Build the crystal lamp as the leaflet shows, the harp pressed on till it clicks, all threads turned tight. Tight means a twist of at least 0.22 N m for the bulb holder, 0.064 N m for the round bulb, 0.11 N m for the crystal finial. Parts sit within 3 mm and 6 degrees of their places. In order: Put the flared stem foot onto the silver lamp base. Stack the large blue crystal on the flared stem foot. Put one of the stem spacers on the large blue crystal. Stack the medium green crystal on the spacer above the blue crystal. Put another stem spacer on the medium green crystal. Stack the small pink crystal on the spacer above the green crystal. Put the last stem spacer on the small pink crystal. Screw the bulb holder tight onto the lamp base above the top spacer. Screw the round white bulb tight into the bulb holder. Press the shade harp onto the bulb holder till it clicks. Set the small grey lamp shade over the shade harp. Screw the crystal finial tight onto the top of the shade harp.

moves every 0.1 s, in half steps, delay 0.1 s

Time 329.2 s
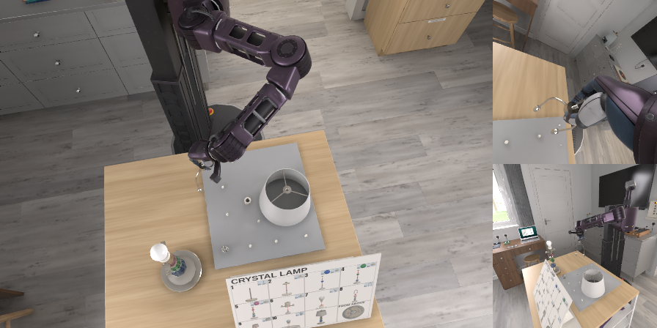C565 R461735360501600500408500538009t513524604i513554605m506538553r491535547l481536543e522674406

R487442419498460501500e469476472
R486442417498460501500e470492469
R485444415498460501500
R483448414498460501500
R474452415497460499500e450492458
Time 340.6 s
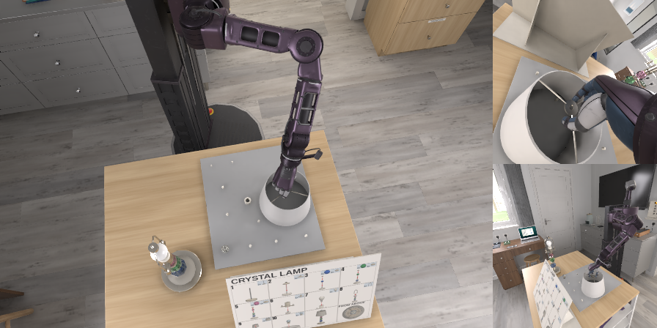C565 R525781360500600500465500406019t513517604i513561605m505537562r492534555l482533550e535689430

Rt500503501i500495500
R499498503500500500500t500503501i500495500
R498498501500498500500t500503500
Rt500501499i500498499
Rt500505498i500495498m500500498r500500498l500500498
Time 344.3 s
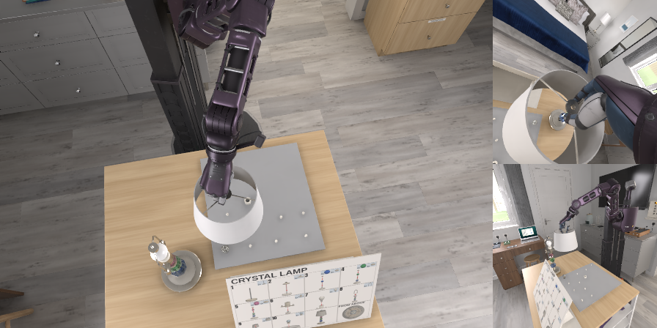C565 R480697326500600500477500403009t513523604i513554604m506537555r492534550l482534545e497634411

R424432457498496501500e454508456
R418442453500496500500e450518445
R412452449500496500500e437522439
R407468447498496501500e428532434
R405484446498496501500e423544432
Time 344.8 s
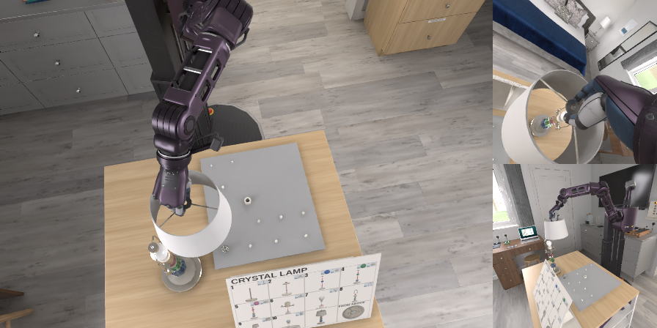C565 R462682315500600501480501402009t513523604i513554604m506537555r492534550l482534545e484636400

R407508447498496501500e424558429
R418532451498496501500e431568435
R446564468498496501500e464558454
R474586485
R495588498498498501500
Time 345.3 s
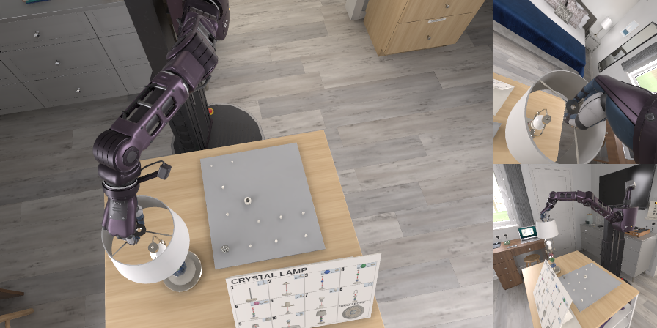C565 R438686300500600501484501401009t513523604i513554604m506537555r492534550l482534545e467649384

R502582504
R502572506
R500560504
R501546502
R502534504e493510494
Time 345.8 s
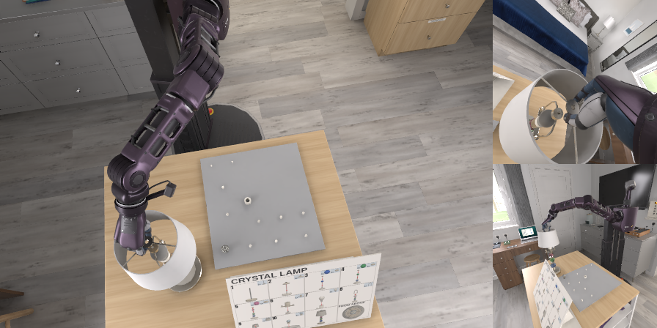C565 R437707299500600500485500401009t513523604i513554604m506537555r492534550l482534545e470655381

R502518504
R502506504
hold
hold
hold
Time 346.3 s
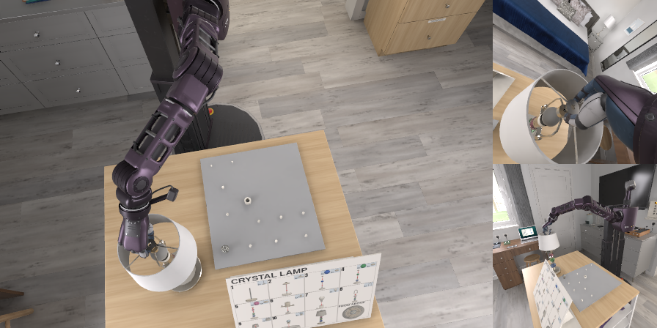C565 R437712299500600500485500401009t513523604i513554604m506537555r492534550l482534545e470655381

hold
hold
R504498505
hold
hold
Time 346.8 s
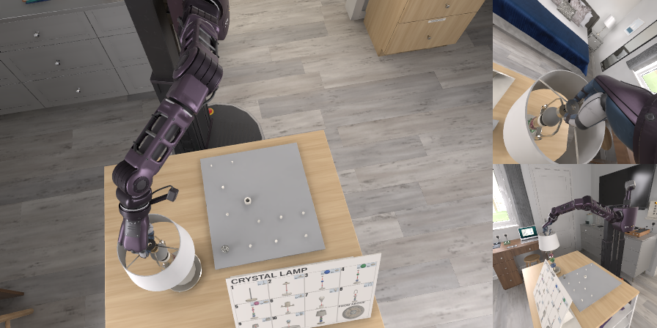C565 R437712299500600500485500401009t513523604i513554604m506537555r492534550l482534545e470655381

hold
hold
R500502504
R500506504
R502510504i501498500
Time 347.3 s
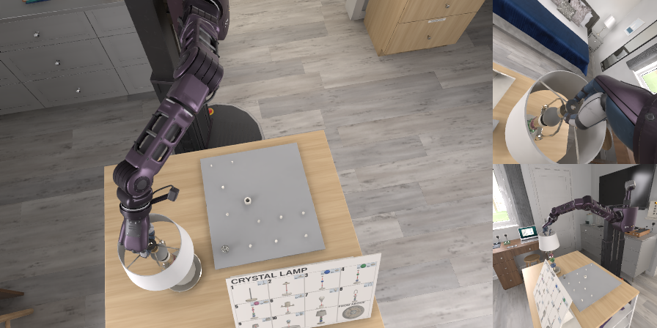C565 R437712300500600500485500401009t513523604i513554604m506537555r492534550l482534545e470655381

R502512504t500501500i500499500
R502512504
R502510504i500499500
R502510504t500501500
R501510502
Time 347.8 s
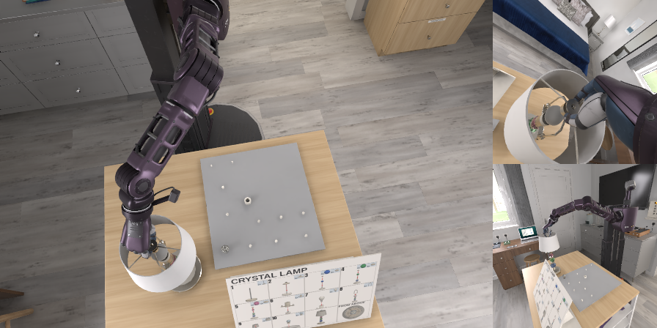C565 R437715300500600500485500401010t513523604i513555605m506537555r492534550l482534545e470656381

R502498504
hold
hold
Ri500498499
hold
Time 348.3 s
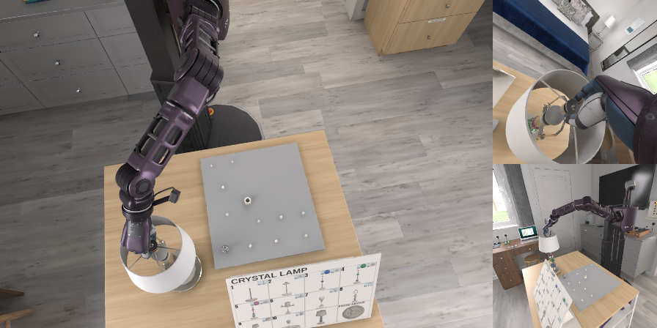C565 R437715300500600500485500401010t513523604i513555605m506537555r492534550l482534545e470656381

hold
hold
Rt500501499i500497499
Rt500492499i499506500m500500501r500500501l500500501
R501500502t500490500i500509501m500501503r500500502l500499502
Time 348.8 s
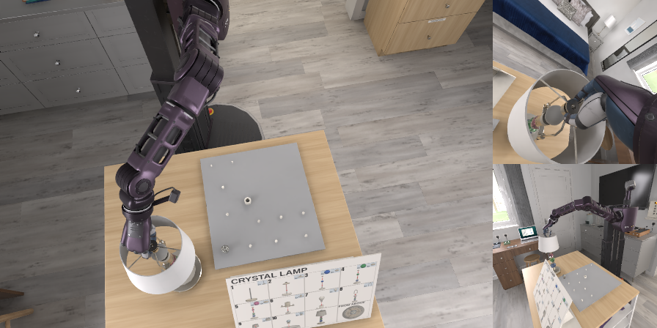C565 R437715300500600500485500401010t513523604i513554604m506537555r492534550l482534545e470656381

R501502502t500490501i500511501r500500503
R502502504500498500500t500496501i500508501m500500505l501499502
R502502504i500503500l501499502
Ri500499500m500499503r500500502l500500501
R501500502500498500500l500500502
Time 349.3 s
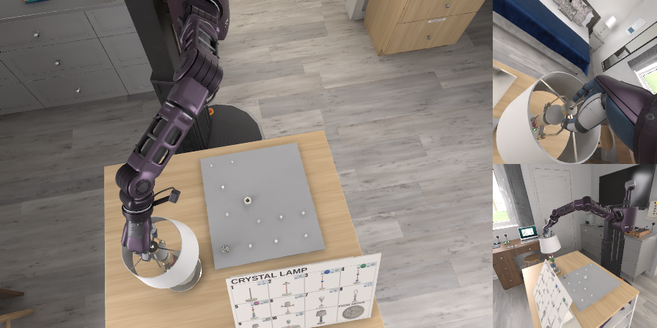C565 R437716300500600500486500401025t513513604i512566605m506537560r492534553l482533547e470656380

Ri500499500m500500501
Rr500500501
R502498504
hold
hold
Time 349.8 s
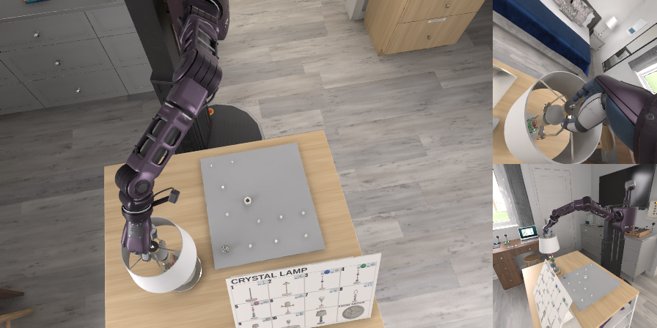C565 R437716300500600500487500401024t513514604i513564605m506537562r492534555l482532550e469657380

hold
hold
hold
R502470504t500497500i500503500
R507444506500502500500
